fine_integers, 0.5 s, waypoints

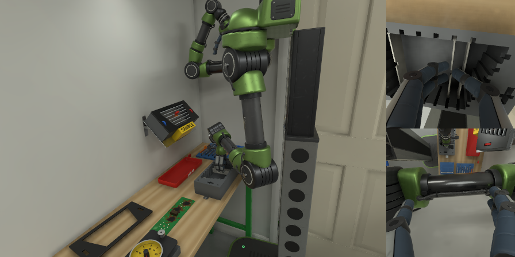R 253 -228 1514, 0 0 -100, 100 0 0, 126, tips 0 -75 146, 12 74 147, -12 74 147. L 243 -6 905, 2 12 -99, -11 -99 -12, 5, tips 0 11 145, 12 -11 147, -12 -11 146. Base. Camera -54 969 1471, 40 -86 -31, -92 -40 -7
25293,-22837,151355,-22205,-22205,25,12610,0,-7485,14559,1151,7362,14674,-1152,7363,14674,24272,-595,90451,-30190,1674,-136,457,0,1088,14458,1152,-1095,14694,-1151,-1062,14587,0,0,0

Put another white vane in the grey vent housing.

25267,-22857,151360,-22195,-22195,18,12610,0,-7483,14560,1151,7360,14675,-1151,7360,14675,23480,-7032,94915,-31295,1871,0,682,0,1192,14492,1152,-1160,14693,-1152,-1095,14568,-1,-5,1
